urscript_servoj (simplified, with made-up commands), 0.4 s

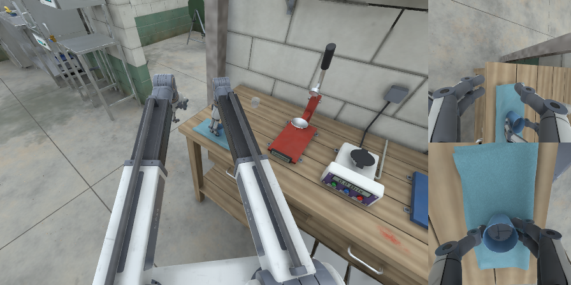R joints -6 98 258 1 -97 -129, 722 -100 36, 1 2 -100, -70 71 1, 40, tips 0 -29 145, 12 27 146, -12 29 147. L joints -6 104 189 2 -76 143, 752 87 128, 47 -8 -88, 63 -66 40, 50, tips 0 34 145, 12 -33 146, -12 -33 147. Torso joints 562. Camera 42 -8 654, 69 -7 -72, -10 -100 0
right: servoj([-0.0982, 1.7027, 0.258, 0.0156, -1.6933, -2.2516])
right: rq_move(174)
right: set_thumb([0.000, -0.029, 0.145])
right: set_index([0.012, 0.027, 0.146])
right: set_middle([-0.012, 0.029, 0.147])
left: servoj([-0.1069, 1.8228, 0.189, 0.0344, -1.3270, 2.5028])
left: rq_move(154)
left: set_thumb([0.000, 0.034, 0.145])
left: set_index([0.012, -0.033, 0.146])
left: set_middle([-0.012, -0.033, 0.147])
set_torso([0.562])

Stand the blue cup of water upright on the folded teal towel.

right: servoj([-0.0975, 1.7016, 0.258, 0.0158, -1.6922, -2.2522])
right: set_thumb([0.000, -0.030, 0.145])
right: set_middle([-0.012, 0.030, 0.147])
left: rq_move(153)
